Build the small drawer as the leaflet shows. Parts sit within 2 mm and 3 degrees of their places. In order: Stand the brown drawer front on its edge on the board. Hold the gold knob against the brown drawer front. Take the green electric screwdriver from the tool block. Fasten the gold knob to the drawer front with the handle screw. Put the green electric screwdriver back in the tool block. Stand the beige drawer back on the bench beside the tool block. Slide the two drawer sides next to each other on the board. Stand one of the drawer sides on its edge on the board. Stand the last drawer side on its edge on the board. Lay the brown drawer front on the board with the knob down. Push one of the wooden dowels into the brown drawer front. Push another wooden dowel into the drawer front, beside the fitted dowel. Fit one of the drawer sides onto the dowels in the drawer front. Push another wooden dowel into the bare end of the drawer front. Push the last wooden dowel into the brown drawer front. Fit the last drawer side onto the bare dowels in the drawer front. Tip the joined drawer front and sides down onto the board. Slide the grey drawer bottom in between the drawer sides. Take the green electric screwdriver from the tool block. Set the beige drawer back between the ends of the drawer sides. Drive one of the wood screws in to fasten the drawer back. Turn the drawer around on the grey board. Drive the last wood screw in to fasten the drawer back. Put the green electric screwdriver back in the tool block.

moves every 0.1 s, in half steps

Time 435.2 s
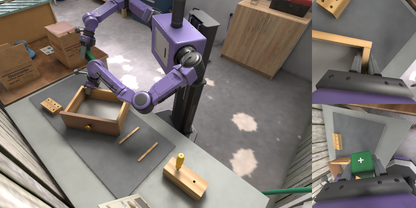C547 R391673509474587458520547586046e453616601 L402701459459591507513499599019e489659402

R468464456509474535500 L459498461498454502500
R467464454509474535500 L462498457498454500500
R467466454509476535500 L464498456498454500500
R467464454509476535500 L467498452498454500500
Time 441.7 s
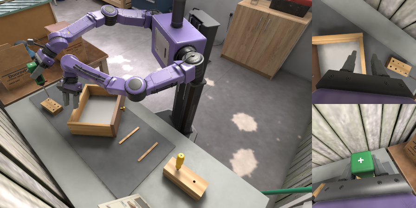C547 R347653440437557448437500577046e434615534 L397682413486591461406501535045e482641404

R518460559483518494500 L498486520502544498500
R524474579477524493500 L498484520502544498500
R529488592471528490500 L499484522502544498500
R533498595470530487500 L500486520502544498500
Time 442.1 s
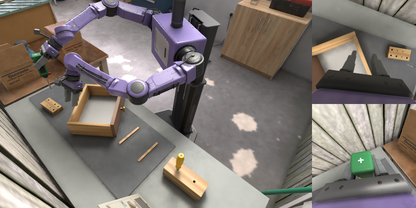C547 R350648451432553449446511583046e434608550 L396680416478592467418501557045e485641400

R532506591471530484500 L500488520502544498500
R531512586471532484500 L500492518503544497500
R529516584473532482500 L500496520503544497500
R530518582473532482500 L500498520500542498500
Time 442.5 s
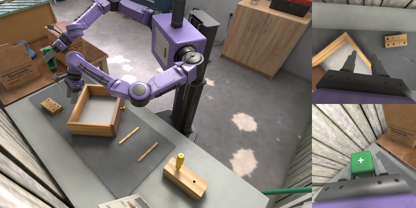C547 R356649467428551453465531588046e436608567 L396678420472593475437501578045e486642397

R528518582473530482500 L500500520500542498500e510516492
R530518582471530482500 L500498520502544498500e508516493
R530522582472530480500 L500500520502544498500e508510491
R530526578474532480500 L500500520502544498500e506502491
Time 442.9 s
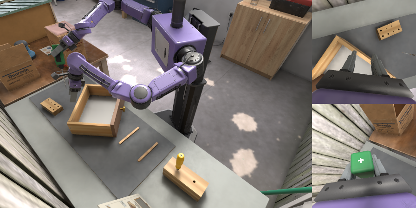C547 R361652482425552458486550586046e440611581 L396678424467593485461501592045e488644396

R530530572474530478500 L502500521502544498500e506504493
R531536568474528476500 L502498521502544498500
R531540564475526472500 L502500521502544498500
R534544562475526472500 L502500521502544498500
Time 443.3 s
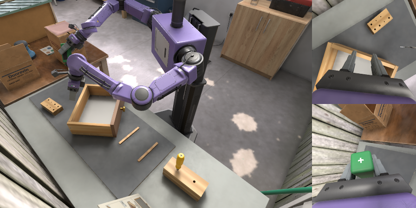C547 R367659497426557464512565575046e445616591 L396678428466594497492501600045e489644394

R534544560475526472500 L502498521502542500500
R535544558477528473500 L502498521502542500500
R533542558478528471500 L502498521502544502500
R533544556478526471500 L502500521502544502500
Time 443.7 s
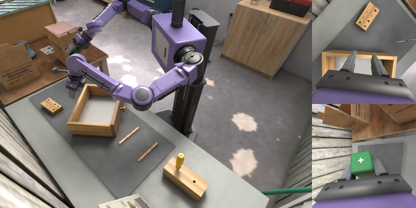C547 R373667508431564467536571561046e450620600 L396678432466594507520500598045e489644394

R535546555476524470500 L504500521503544503500
R536546553476524470500 L504500521504544501500
R537548547476522470500 L504498519502544500500
R539550539476520468500 L502498519502544502500
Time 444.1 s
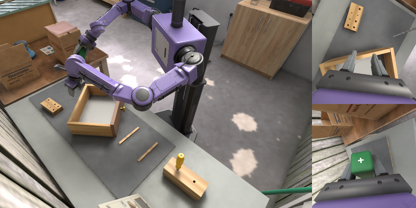C547 R380676518438571467558570543046e457624607 L397678436469593518546498589045e489644394

R542552535476518466500 L502498519502544502500
R540550533476518466500 L504500521502544502500e494502509
R542552533477518464500 L504502521502542502500e492500510
R542552532476518466500 L506504522503542503500e489502512
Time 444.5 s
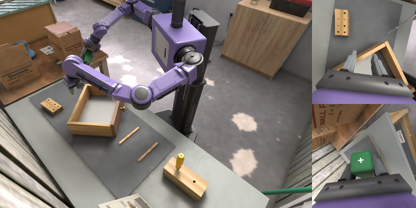C547 R387686524450578462576560525046e463628612 L397678440474593527569499572045e488644395

R542552532476516466500 L504506519504544501500e493498513
R541552527476516466500 L506510518502544500500
R541550519477516464500 L506512520502544502500
R541550511477514464500 L504514519502544502500
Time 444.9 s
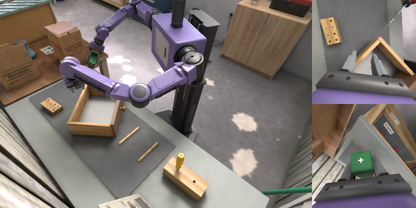C547 R395696529464581455589545508046e469630615 L398680444482592534586499550045e486643398

R540548502477512464500 L504514517502544502500
R538544496478510467500 L506514518502544502500
R530534494483508474500 L506512518502542502500
R522524494487506483500 L506514518502542500500
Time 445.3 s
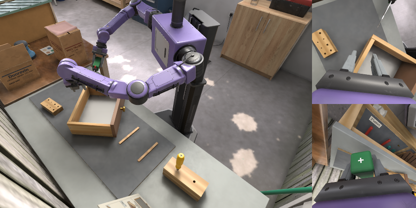C547 R401705529477581446597525497046e469631615 L399682447491592539597499524045e484642402

L505512515502542500500
L505512515502540502500
L503508513502532502500
R502498498 L505506507502522500500
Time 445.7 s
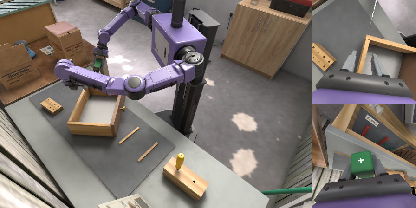C547 R403706528479580444597522495046e469632615 L399684450499591541600500502045e481640407

L503504505502512500500
hold
L500500500
hold
hold
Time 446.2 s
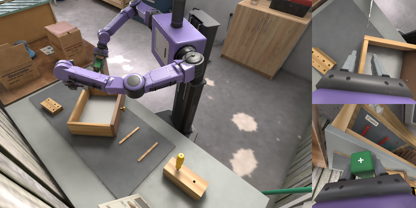C547 R403706528479580444597522495046e469632615 L399685450502591542600500494045e480640408

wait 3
L504498501
hold
L502500498
L500500498
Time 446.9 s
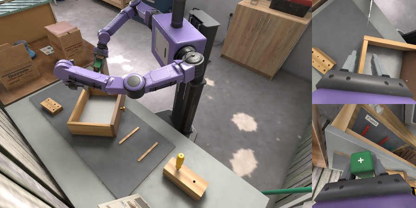C547 R403706528479580444597522495046e469632615 L400685451502591542600500494045e480640408

hold
hold
R501498494 L501506504
R501498486 L502516509
R499498475498498498500 L503530515
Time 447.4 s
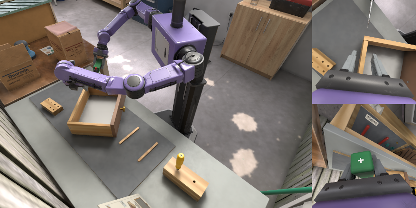C547 R403707527479580444597522495046e468631615 L400687451502591542600500494045e480640408

R499498467 L502538519
R499496465 L502544521
R501496465 L504546521
R499496475500500502500 L504544519
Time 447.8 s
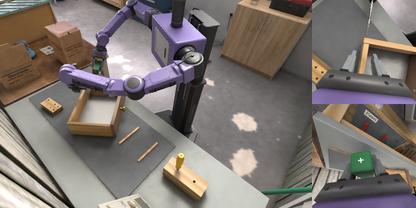C547 R403706521480580444598521495046e464631612 L400695455502591542600500494045e480644410

R499496484 L502540519
L501532515
R501498496 L502522511
L501510504
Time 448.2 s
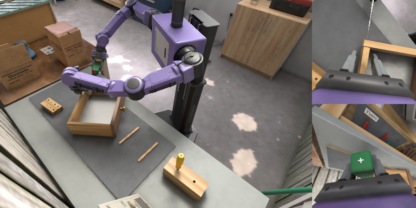C547 R402706519480580444598521495046e462630611 L400700458502591542600500494045e480647412

L502504502
hold
hold
L500498500500500500460
L500498500500500500460
